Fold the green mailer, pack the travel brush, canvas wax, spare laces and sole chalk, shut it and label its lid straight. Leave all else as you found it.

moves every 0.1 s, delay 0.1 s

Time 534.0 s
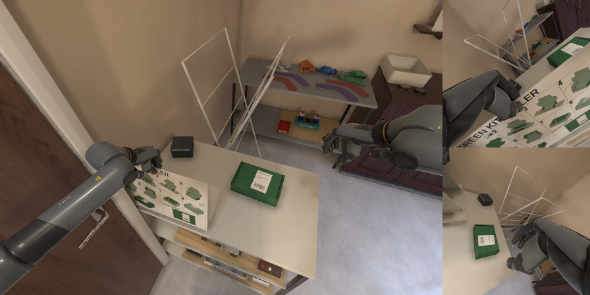C546 R586609350497600506462493592031t517523623i526570625m506571625r485571621e625530246 L439645364503600507462507408000t517461623i524447624m506448624r487447620e392601256 E500546

L500501505
L500500505
L500500505
L500501504
L500504501
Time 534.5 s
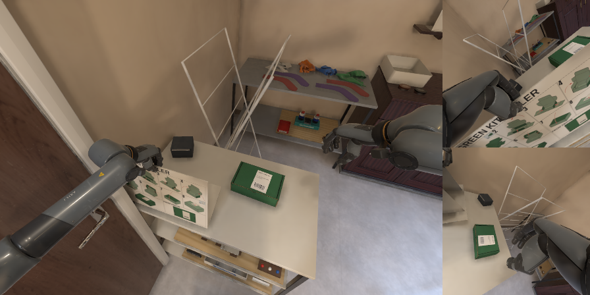C546 R586609350497600506462493592031t517523623i526570625m506571625r485571621e625530246 L439646366503600507462507408000t517461623i524447624m506448624r487447620e393601258 E500546

L500505499
L501505499
L501505499
L500499499
hold
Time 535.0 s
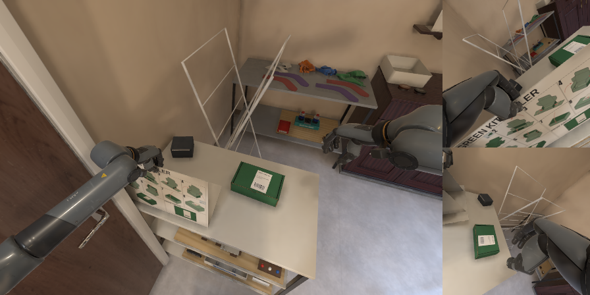C546 R586609350497600506462493592031t517523623i526570625m506571625r485571621e625530247 L439647367503600507462508408000t517461622i524447624m506448624r487447620e394602259 E500546

hold
hold
hold
hold
L502499506499500501500
L505500513497500502500
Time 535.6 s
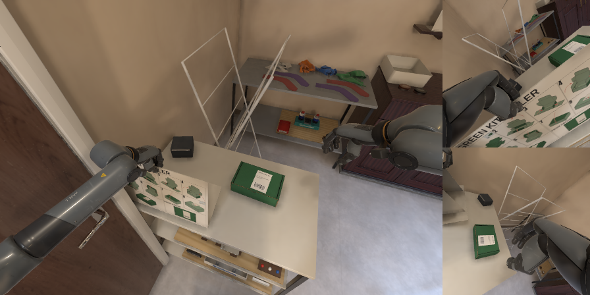C546 R586609350497600506462493592031t517523623i526570625m506571625r485571621e625530247 L439647367503600507462507408000t517461622i524447624m506448624r487447620e394602260 E500546

L508501519495500502500
L509503522494500502500
L510505523493500503500
L510506523493500503500
L510507522493500503500
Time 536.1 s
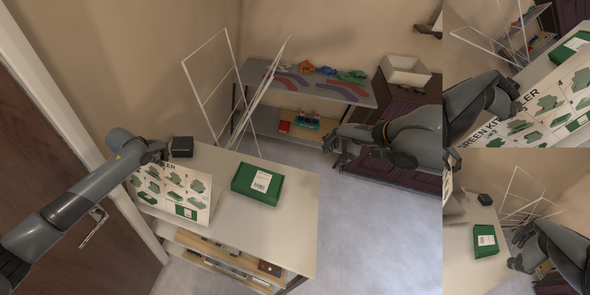C546 R586609350498600506462493592031t517523623i526570625m506571625r485571621e625530246 L444649378498600495462495408000t517461622i524447624m506448624r487447620e403600276 E500546

L509508522494500503500
L509509521494500503500
L509509520494500503500
L508509517495500502500
L506507513496500502500
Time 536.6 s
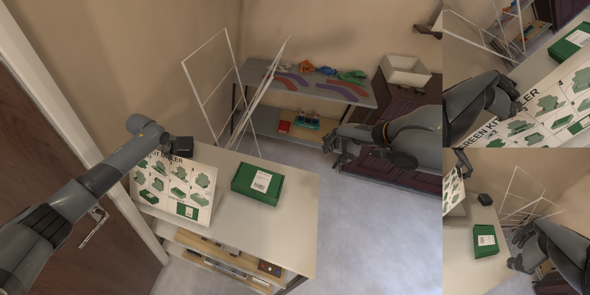C546 R586609350498600506462493592031t517523623i526570625m506571625r485571621e625530246 L448654389493598482462481409000t517461622i524447624m506447624r487446620e416595292 E500546

L503504506
L501501501
hold
hold
hold
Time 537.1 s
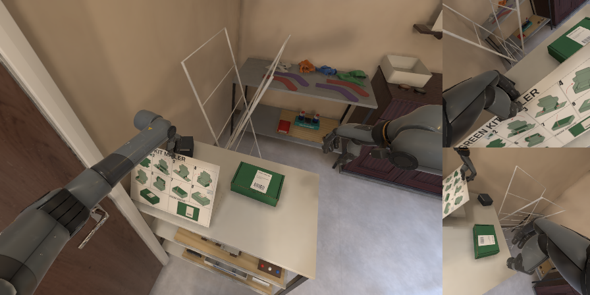C546 R585609350497600506462493592031t517523623i526570625m506571625r485571621e625530246 L449656392492597479463478410000t517461622i524447624m506447624r487446620e419594295 E500546

hold
L499500501
L499501501
hold
Lt505474488r500504498
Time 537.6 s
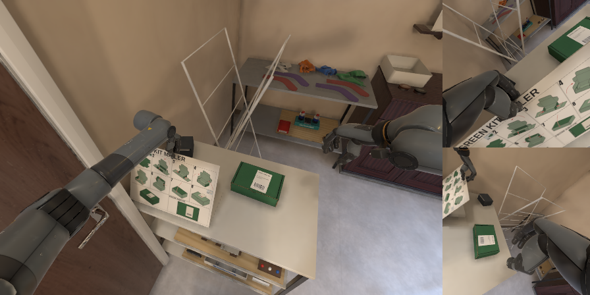C546 R585609350497600506462493592031t517523623i526570625m506571625r485571621e625530246 L449656392492598480463478410000t517461622i524447624m506447624r487446620e419594295 E500546

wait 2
Lt502486495i499511495m500505498r500502499
Lt499500500i500501500m500501500r500500501
Lt500501500i500499500m500499500r500499500
Lt500501500i500499500m500498500r500498500
Lt500502499i500498499m500498499r500497499
Li500498499m500497499r500497500
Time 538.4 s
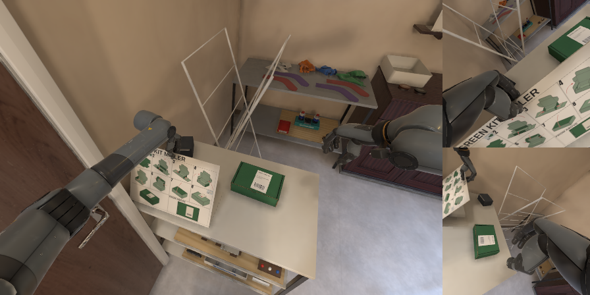C546 R586609350497600506462493592031t517523623i526570625m506571625r485571621e625530246 L449656392492598480463478410001t517463623i524445625m506445625r487444620e419594295 E500546

Lt500509500i501490499m500490499r499491501
Lt500513501i501485500m500487500r499490501
Lt500510501i501488501m500488501r499490501
Lr499493500
hold
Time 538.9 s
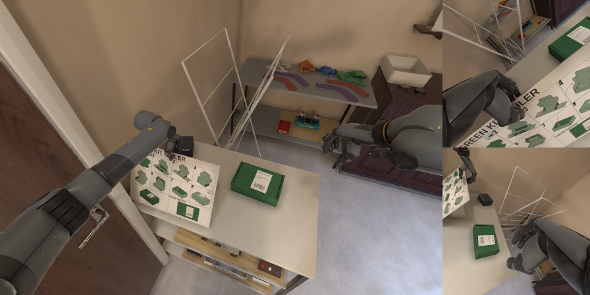C546 R586609350497600506462493592031t517523623i526570625m506571625r485571621e625530246 L449656392492598480463478410027t517475623i526430625m506431625r486432621e419594295 E500546

hold
Rt500495500i500505499m500505499r500504500 L500495501t500502501i500499500m500499500r500499500
Rt500490500i501510499m500510499r499510500 L501487502r500499500
Rt500485500i501515500m500515500r499513500 L502477504t500506500i500495500m500495500r500495500
Rt500482500i502517500m500517500r499515500 L502470506t500508500i501492500m500492500r499492500
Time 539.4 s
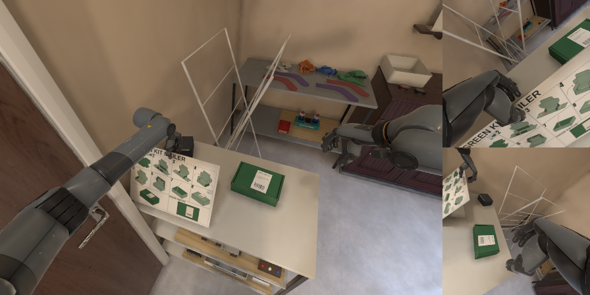C546 R586609350497600506462493592049t517514624i527580624m506580624r484580621e625530246 L450651393492598480463478410032t517478624i526429625m506429625r485429621e419593295 E500546

Rt500481500i502518500m500518500r498517500 L505465504501499499500t500504500i500496500m500496500r500496500
Rt500482500i501515501m500518500r499516500 L511462497502499499500t500507500i501494500m500494500r499494500
Rt500484498i501515499m500516500r499514500 L517461488504500498500t500510500i501491500m500490500r499490500
L522463480506500497500t500515500i501485500m500485500r499485500
Rr499507500 L525465475507499497500t500517500i502483500m500483500r498483500
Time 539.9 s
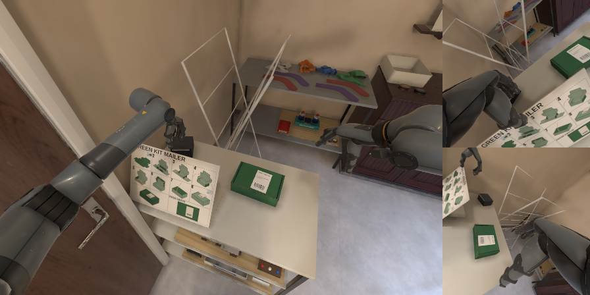C546 R586609350497600506462494592096t517489622i529604624m506606625r482603621e625530246 L457631389495599486463485408060t516491624i527415625m506415625r484415621e413592293 E500546

L526466474507499497500t500517500i502482500m500482500r499486500
L527466475507499497500t500516498i501485499m500484500r499484500e490504490
L528467475507499497500m500489499
L521475481505500497500
L509488491502500499500
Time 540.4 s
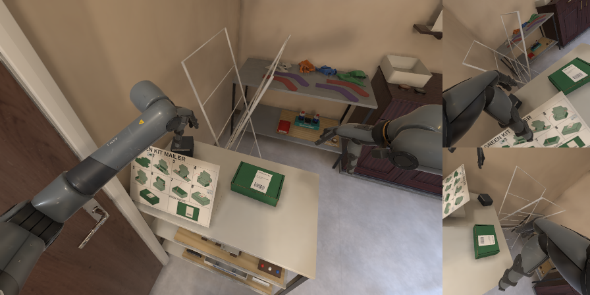C546 R585609350497600506462493592096t517487622i529606624m506607625r482607621e625530247 L471613377500600500464500407096t516512622i529395624m506393625r482394621e409595288 E500546

Li500499500
hold
hold
hold
hold
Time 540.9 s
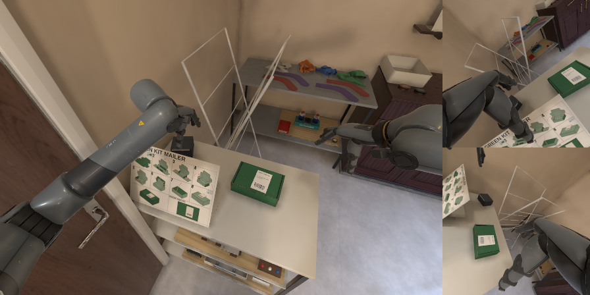C546 R586609350497600506462493592096t517487622i529606624m506607625r482607621e625530246 L471613377500600500464500407096t516513622i529394624m506393624r482393621e409595288 E500546

L501499499
hold
hold
hold
L500500500
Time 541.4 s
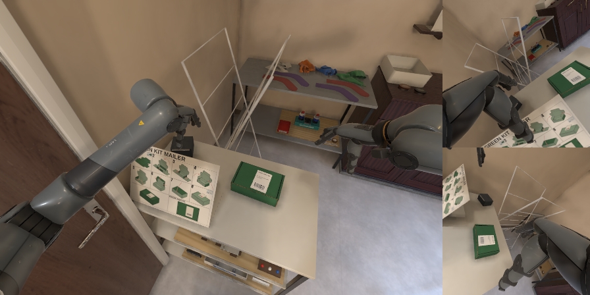C546 R586609350497600506462493592096t517487622i529606624m506607625r482607621e625530246 L472613377500600500464500407096t516513622i529394624m506393624r482393621e409595288 E500546

hold
hold
hold
hold
hold
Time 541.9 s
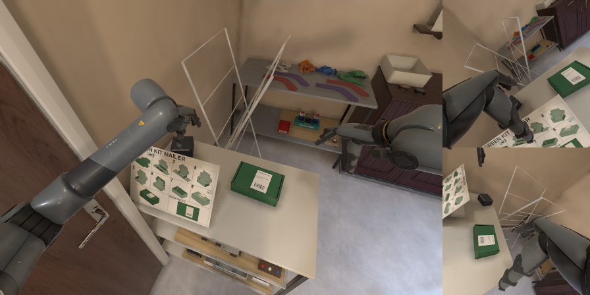C546 R586609350497600506462493592096t517487622i529606624m506607625r482607621e625530246 L472612377500600500464500407096t516513622i529394624m506393624r482393621e409595288 E500546

done
